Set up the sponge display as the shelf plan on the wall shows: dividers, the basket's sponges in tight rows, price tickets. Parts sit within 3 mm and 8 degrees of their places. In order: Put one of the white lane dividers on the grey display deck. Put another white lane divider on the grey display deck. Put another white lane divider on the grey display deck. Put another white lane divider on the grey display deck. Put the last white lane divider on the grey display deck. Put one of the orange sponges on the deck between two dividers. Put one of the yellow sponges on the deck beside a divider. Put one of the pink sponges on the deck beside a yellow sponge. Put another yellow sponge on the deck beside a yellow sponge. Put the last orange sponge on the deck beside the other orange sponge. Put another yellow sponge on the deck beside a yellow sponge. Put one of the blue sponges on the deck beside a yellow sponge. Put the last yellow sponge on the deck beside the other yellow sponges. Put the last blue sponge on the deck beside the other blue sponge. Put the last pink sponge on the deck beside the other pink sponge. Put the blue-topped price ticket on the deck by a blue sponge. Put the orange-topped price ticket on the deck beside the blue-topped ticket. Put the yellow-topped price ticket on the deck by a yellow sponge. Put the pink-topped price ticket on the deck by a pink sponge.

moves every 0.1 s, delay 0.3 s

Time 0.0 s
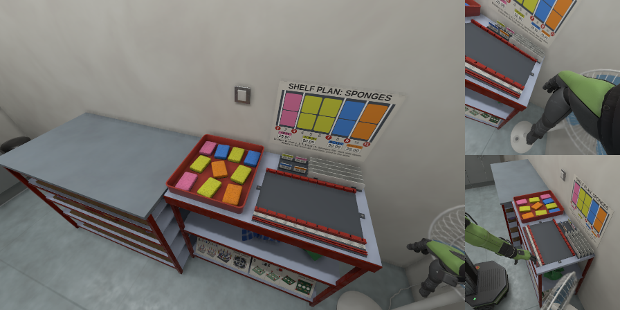C542 R624638290500600500544500590096t515488623i521606624m504606625r487607622e617526231 E526542

hold
E492500
E471502
E440503
E407505
E378507
E357508
E346509
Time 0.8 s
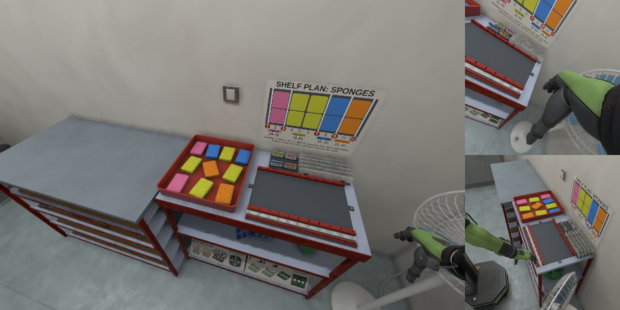C542 R620638297500600500539500592096t515488623i521606624m504606625r487607622e616526238 E523542

E346509
E357508
E378507
E408505
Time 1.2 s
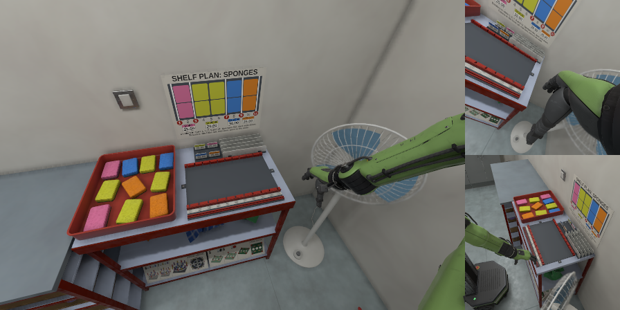C544 R561637354500600500481500598096t515488623i521606624m504606625r487607622e591525303 E489544

E443503
hold
hold
hold
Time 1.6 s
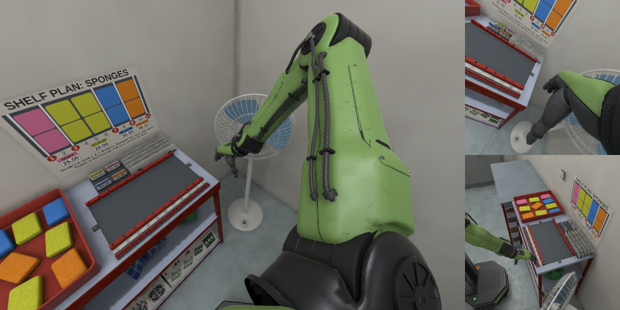C546 R486636369500600500432500573096t515488623i521606624m504606625r487607622e538525341 E457545

hold
hold
hold
hold
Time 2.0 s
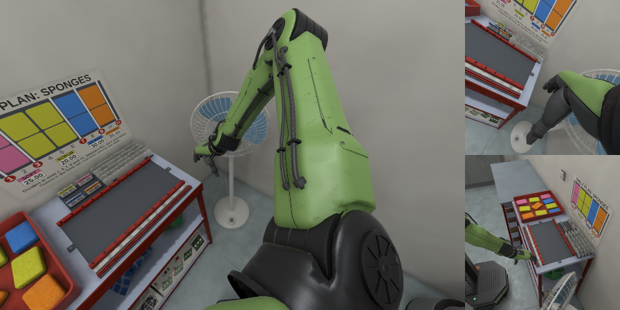C546 R472636367500600500425500566096t515488623i521606624m504606625r487607622e527525344 E451546

Rr500499500
Ri501500500m501500500r500482501
Ri502500500r501452490
Ri502500500m502500500r502438461
Rr502457449
Rr502483462
Rr501498481
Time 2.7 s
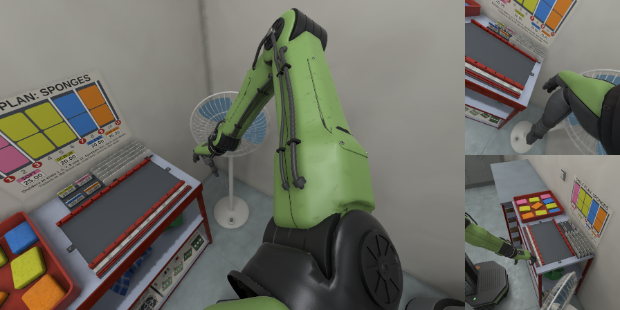C546 R472636367500600500425500566096t515488623i523605624m505606625r488571618e527525344 E451546

Rr500500492
Rr500500495
B502500505
B507500515
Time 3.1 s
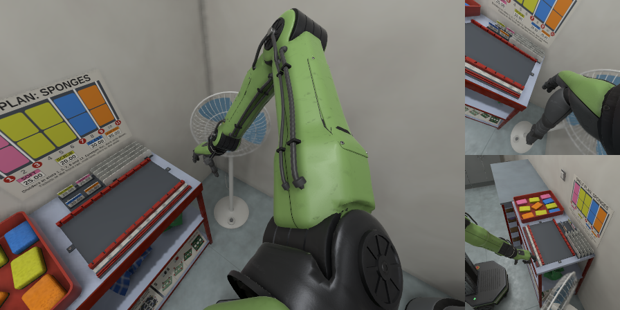C546 R472636367500600500425500566096t515488623i523606624m506606625r490540569e527525344 E451546

B512500528
R497501501 B517501540
R496501501 B522501550
B526501559
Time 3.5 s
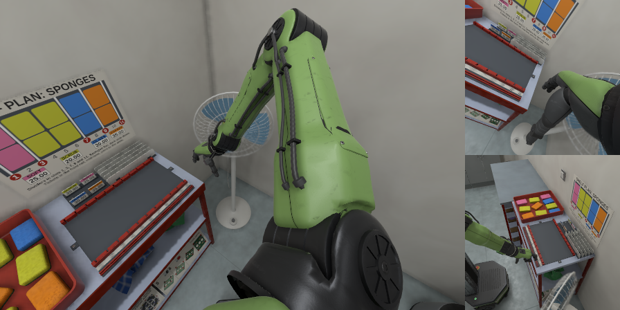C546 R472636367500600500425500566096t515488623i523606624m506606625r490540566e527525344 E451546

B529502566
R499500499 B532502574
R498500499 B534502576
B535503579
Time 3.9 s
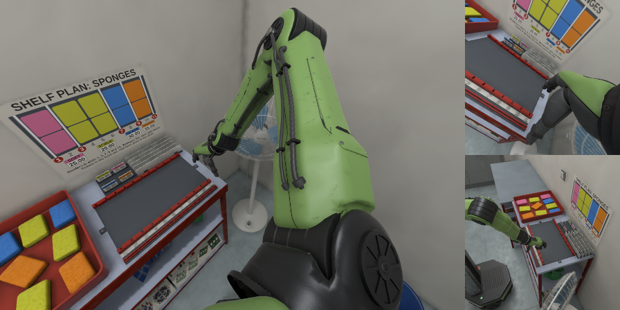C546 R472636367500600500425500566096t515488623i523606624m506606625r490540566e530525343 E451546

B535503581
B535503579
B534502574
B532502571
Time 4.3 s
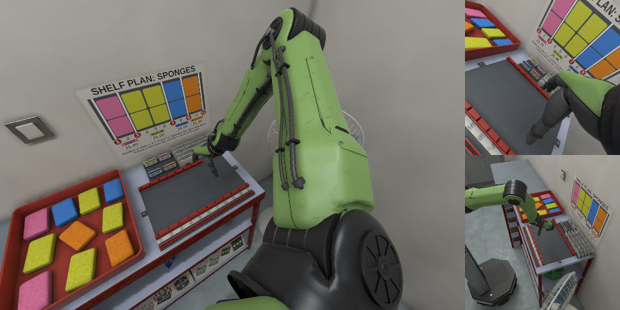C546 R471636367500600500425500566096t515488623i523606624m506606625r490540566e531524342 E451546

B528502565
B525502558
B521501546
B516501535
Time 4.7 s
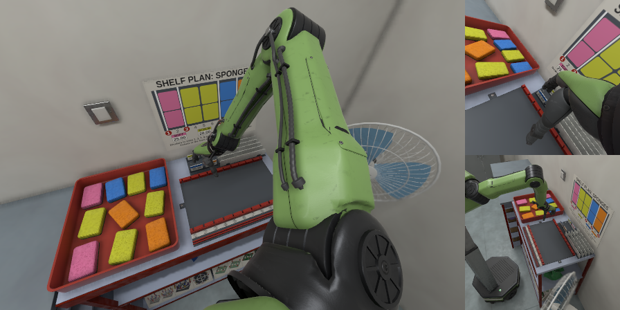C546 R472636367500600500425500566096t515488623i523606624m506606625r490540566e526524344 E451546

R503499499 B510501524
B505501514
R503499499
hold
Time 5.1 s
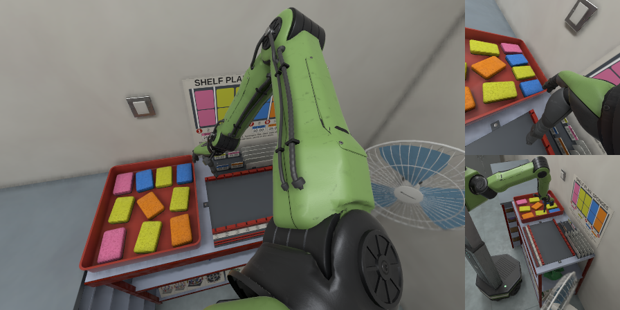C546 R472636367500600500425500566096t515488623i523606624m506606625r490540566e528524343 E451546

hold
hold
R500501501t500501500i500498501m500499500
R506503505500502500500t500509501i500488501m500491500
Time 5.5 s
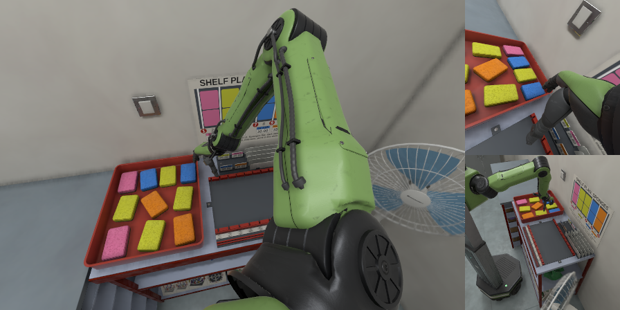C546 R472636367500600500425500566096t515488623i523606624m506606625r490540566e526525345 E451546

R514507511501504501500t500512501i500486501m500488500
R526512519502507501500t500514501i501488500m500488500
R536517525502509501500t500511500i501490499m500488500
R542519527503511501500t500511500i500489500m500488500
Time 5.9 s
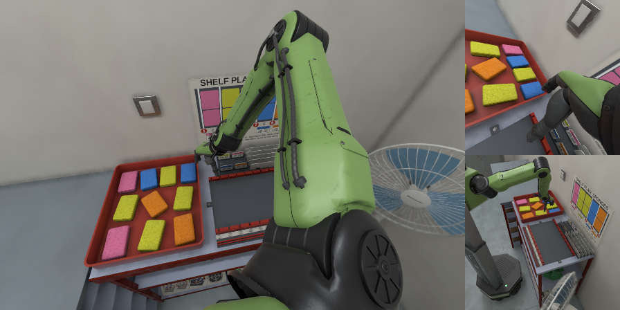C546 R474637368500600500426500568091t515493624i523597626m506601625r490540566e528525345 E451546

R544518526503511500500t500513500i500488500m500488500
R545516525504511500500t500513500i500488500m500488500
R545515525504512500500t500511500i500488500m500488500
R546514524504512499500t500509500i500488500m500488500
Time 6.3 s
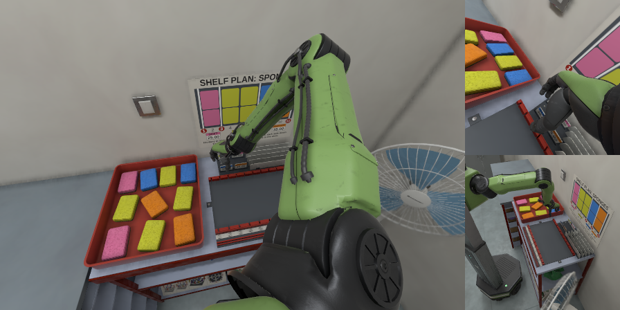C546 R489644378498600504436496577061t515508624i524583625m506585625r490540566e541534345 E451546

R548514523504512499500t500509500i500488500m500488500
R549513522504511499500t500510500i500495500m500489500
R549511520504511499500t500510500i500495500m500495500
R549510519505512499500t500504500m500496500
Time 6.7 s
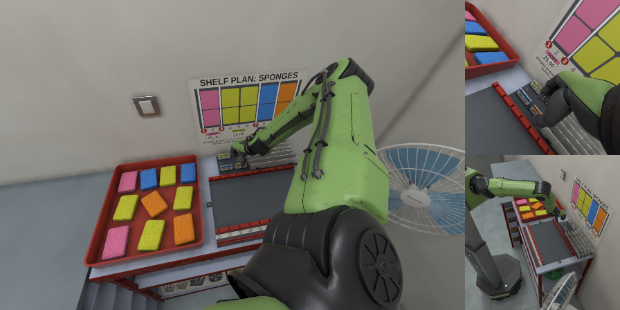C546 R508650389500600509450492586032t515522625i524568626m506570626r490540566e556544342 E451546

R550510517505512499500i500499500m500499500
R551509517505512499500t500505498i499496499m500496499r500500499
R550508516505512499500t500502500i500499500m500499500r500500501
R544509513504510501500r500500501
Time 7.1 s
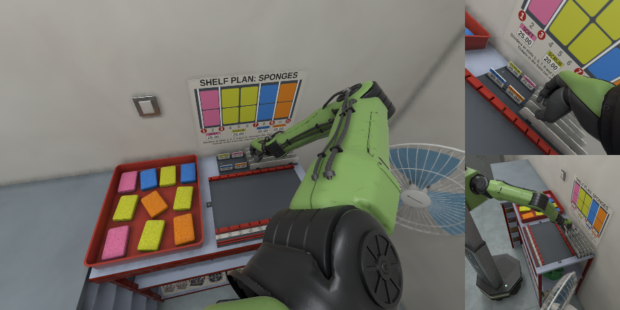C546 R529655398503599515465487593015t515531625i524561626m506562626r490540566e568553336 E451546

R534511508502507504500
R520510504502503504500i500501500
R508508501501500504500r500500499
R501505500
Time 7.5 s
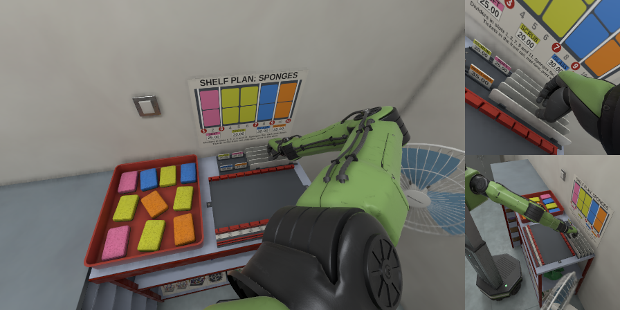C546 R549659404504598519480482596012t515533624i524560625m506560625r490540567e578562328 E451546

R499503500501500502500
R499502500
hold
hold
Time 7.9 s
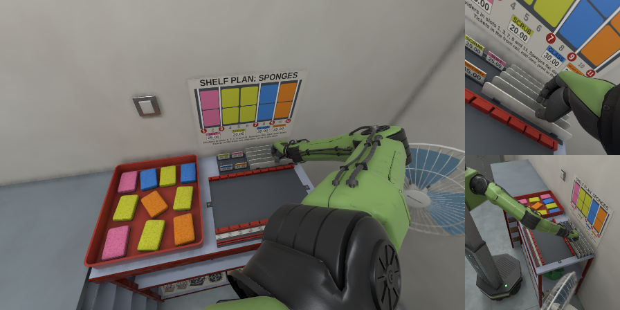C546 R553662404500598520482480596013t515533625i524561625m506560626r490540566e582570323 E451546

hold
R500503499500499501500
R501508499501499502500
R502511499502500502500
R501513498502500502500
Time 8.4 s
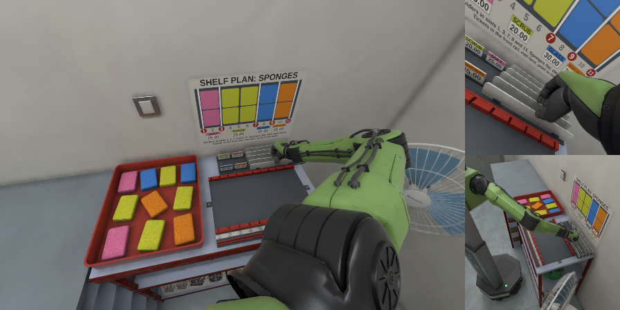C546 R552663404499598521482479596013t515533625i524561625m506560626r490540566e582572322 E451546

R500512498
R500510498
R500507499501500500500
R500504499
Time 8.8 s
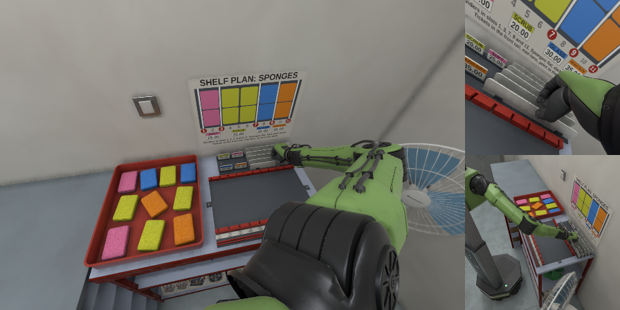C546 R553667404496597523482477596013t515533625i524561625m506560626r490540566e583580318 E451546

R499502499
hold
Rt500506500i500495500m500495500
hold
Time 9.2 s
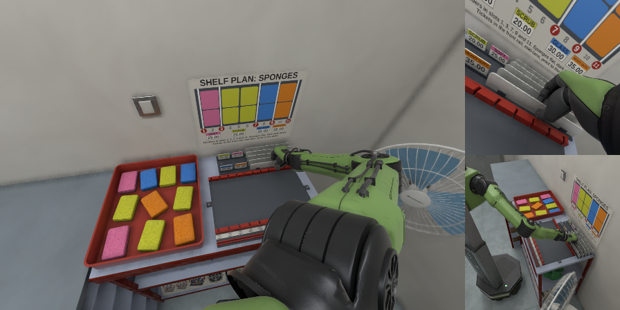C546 R553670403496597524482476595013t515533625i524561625m506560626r490540566e583585315 E451546

Rt500506500i500494500m500494500
Rt500505500i500494500m500494500
R500498499i500497500m500499499
R501495499499500500500t500504498i499498499m500497498
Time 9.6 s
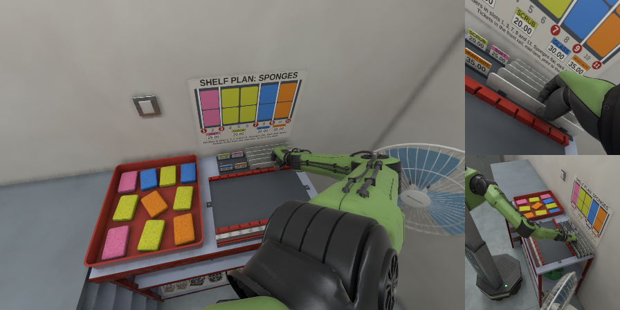C546 R553670403496597524482476595008t515535625i524559626m506558626r490540566e583585315 E451546

R502490499498500499500t501510496i498495497m500495496r500500497
R502484499497500498500t501513494i498492496m499492496
R502481498495501497500i499493497r500500497
R499482498494503496500r500500497
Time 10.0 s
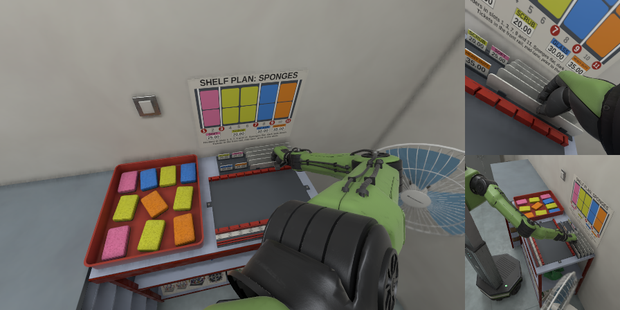C546 R553670403496597523482476595001t515540625i524556626m506556626r490540566e583583316 E451546

R496487497496505494500m500493497
R494491496501507492500r500500497
R495491496506508491500
R497489495509509491500i498494498r500501497
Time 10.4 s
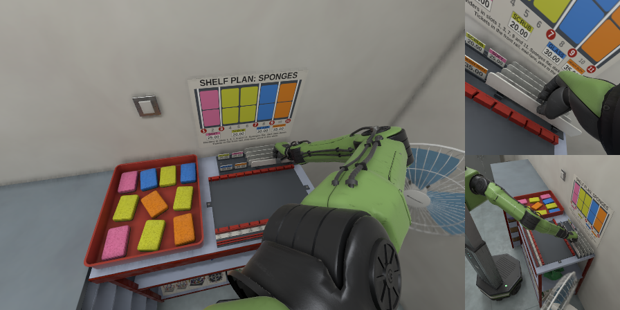C546 R554663403500598517483483597000t515541624i524554625m505554625r490540562e581568324 E451546

R499488494509509492500
R500490495507507494500
R500494497504504496500r500501498
hold
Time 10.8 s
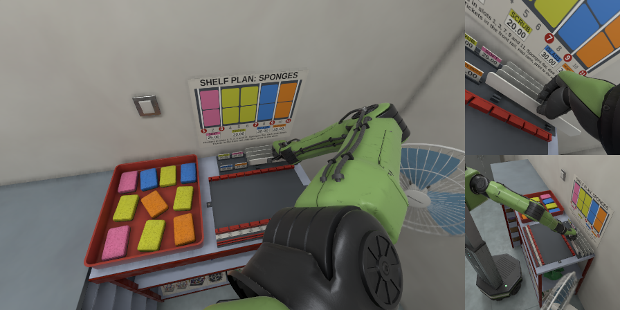C546 R553659401514596523492478597000t515541624i524554625m506554625r490541559e577561329 E451546

hold
hold
R503497503501502501500
R506495507503505502500e503504497
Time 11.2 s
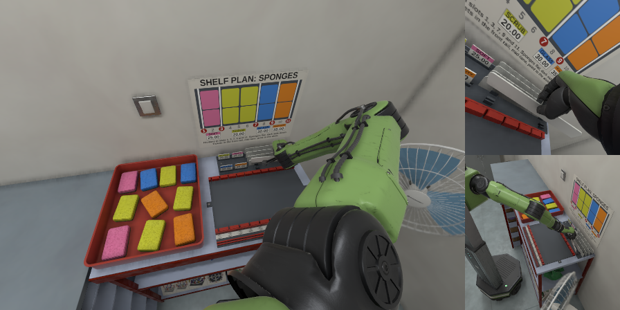C546 R553656400521594528497472596000t515541624i523554625m506554625r490542557e576560330 E451546

R511492511506509503500
R515490513508512503500
R518489514509514503500
R518491513508516503500
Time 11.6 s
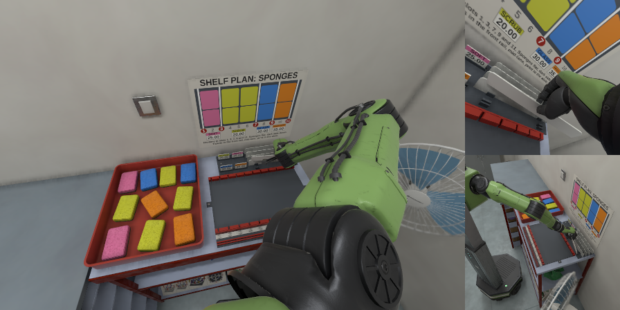C546 R554655401521593529499471596000t515541624i523554625m506554625r490542556e576560330 E451546

R518493510508517503500
R517494506507517502500
R518495503505517501500
R517498500504518500500
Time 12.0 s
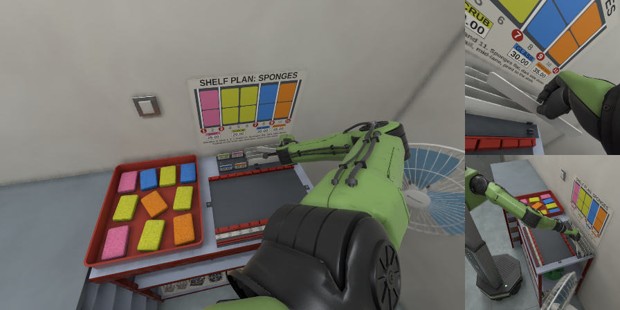C546 R561652407523590536520460589000t515541624i523554625m506554625r490542556e581571323 E451546

R516500497503518500500
R516500495502518500500
R515501493501518500500
R515501492501518500500
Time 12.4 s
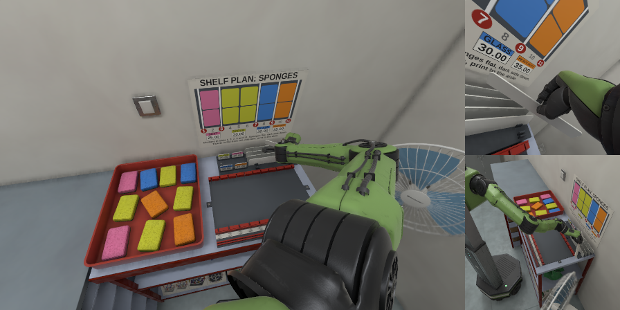C546 R569650409531588536543454578000t515541624i523554625m506554625r490542556e580581320 E451546

R514500492500518500500
R514500492500518500500
R512501492499518500500
R510501492499516500500
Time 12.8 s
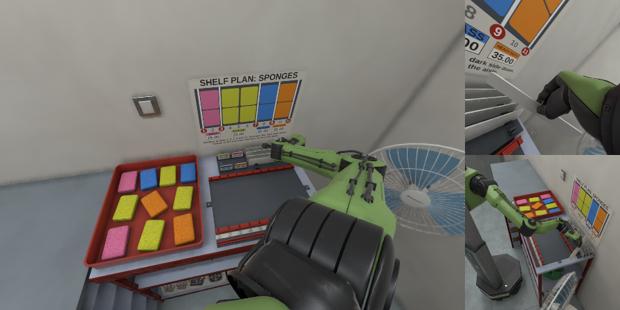C546 R575651406538588529559453565000t515541624i523554625m506554625r490542556e577590318 E451546

R507500493499513500500
R504500494499509500500
R502500497
hold
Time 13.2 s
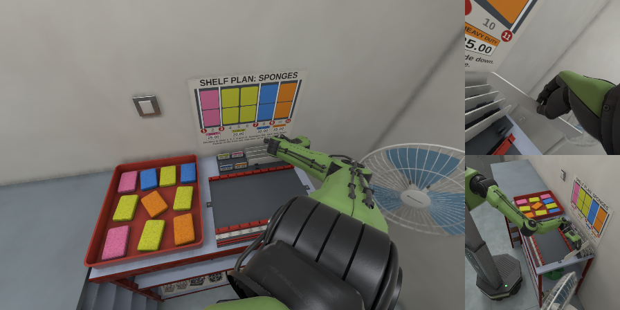C546 R580652403544588518574453548000t515541624i523554625m506554625r490542556e571595320 E451546

hold
hold
B500500500
B497500506
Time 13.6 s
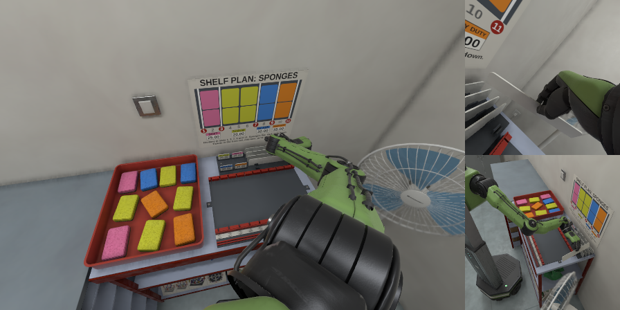C546 R582652401545588512579454540000t515541624i523554625m506554625r490542556e569597320 E451546

B491500518
B483499534
R500499498 B476499550
R499498498 B470498563
R498499499 B465497576
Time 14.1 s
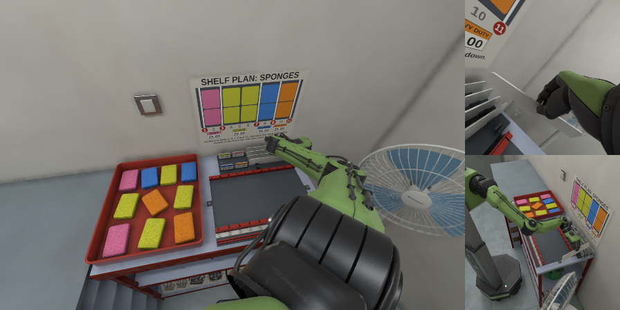C546 R582652401545588512579454540000t515541624i523554625m506554625r490542556e570597320 E451546

B461496585
R499500500500500500500 B458495588
B456495589
R500499500 B456495587
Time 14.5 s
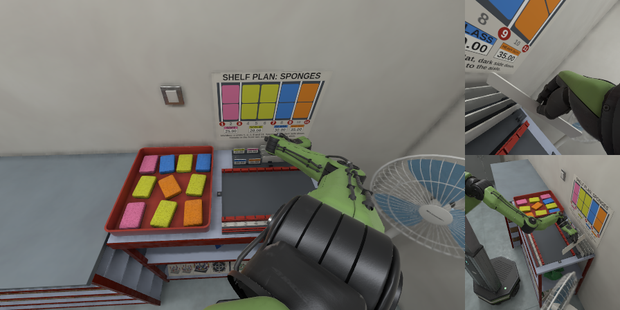C546 R582652401545588512579454540000t515541624i523554625m506554625r490542556e569597320 E451546

Rm500494498r500501500 B457495583
B459495579
B463495571
R500501500 B468496560
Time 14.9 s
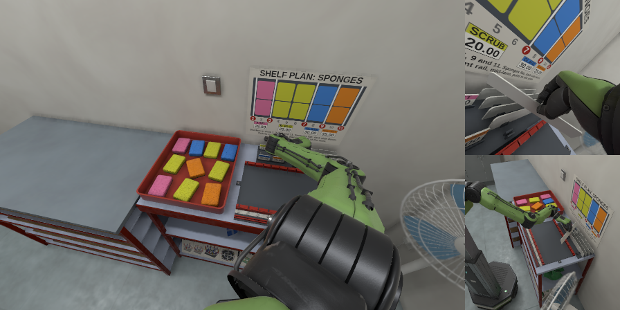C546 R581652401545589512579454540000t515541624i523554625m506554625r490542556e569597320 E451546

B473496547
R501501500 B479497534
B486497521
hold
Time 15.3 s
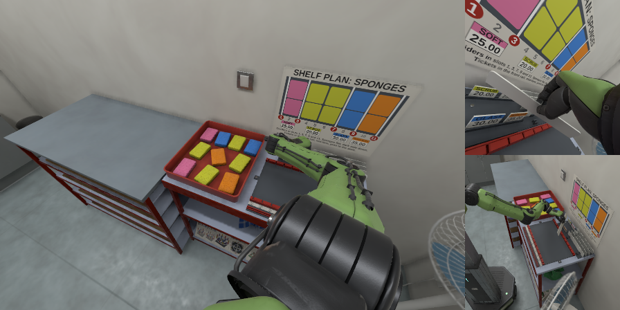C546 R581652401545588512579454540000t515541624i523554625m507554626r490543556e570597320 E451546

R500500501
hold
hold
hold
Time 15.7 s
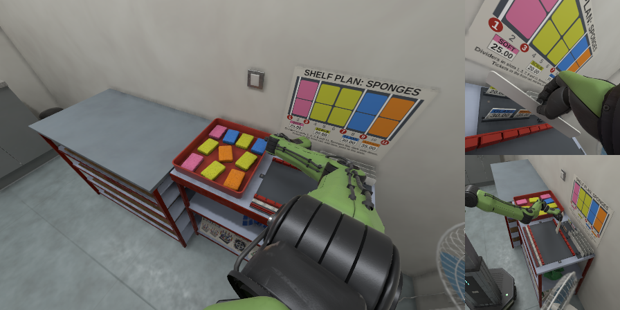C546 R582652401545588512579454540000t515541624i523554625m507554626r490543556e569597321 E451546

hold
hold
R500500500
hold
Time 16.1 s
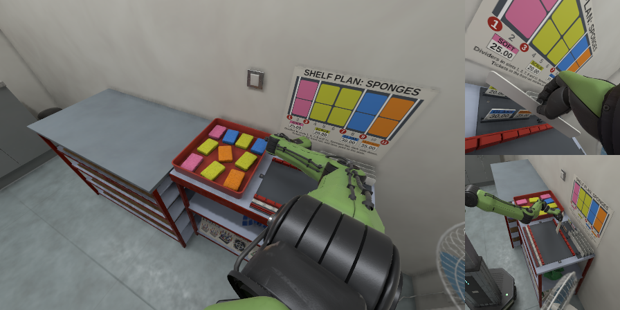C546 R582652401545588512579454540000t515541624i523554625m507554626r490543556e569597320 E451546

hold
hold
R498499500500503501500 B500500500
R495498501501506503500
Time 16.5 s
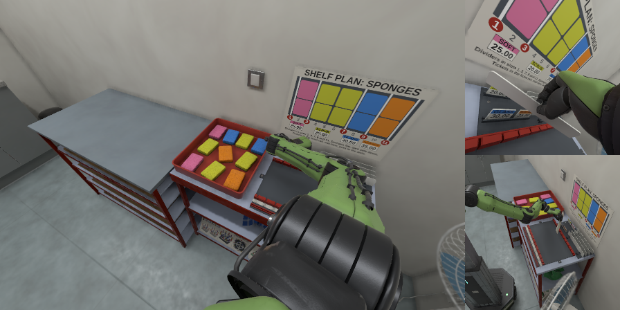C546 R582652401545588512579454540000t515541624i523554625m507554626r490543556e569597320 E451546

R490498502501510505500
R487498502501514507500
R484498500500516508500m499493497
R483499498500516508500
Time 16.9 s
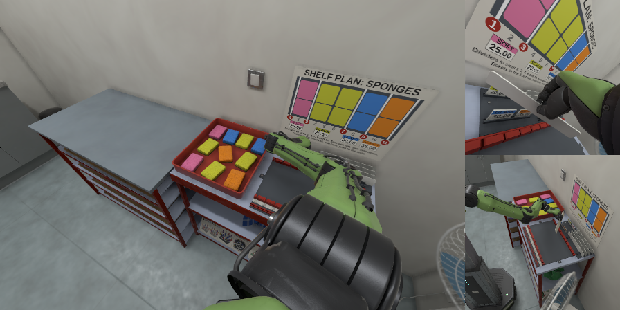C546 R581652401544589511582455537000t515541624i523554625m507554626r490543556e567597321 E451546

R483499497499516508500
R483499497499517508500
R482498497499517508500
R481497497498516508500
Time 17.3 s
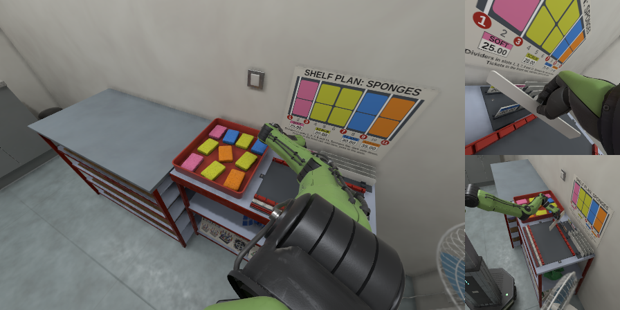C546 R574652401534594502593466515000t515541624i523554625m506554626r490543556e558600326 E451546

R480496498498516509500
R479496497498516509500
R477497495497516508500
R475500492496516508500
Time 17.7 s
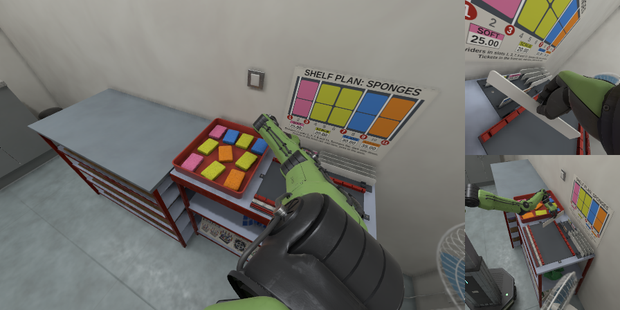C546 R565651399521597493597478493000t515541624i523554625m506554626r490543556e547599332 E451546

R472503487494516507500
R471505483493515506500
R470509480493513503500
R473512480495510500500
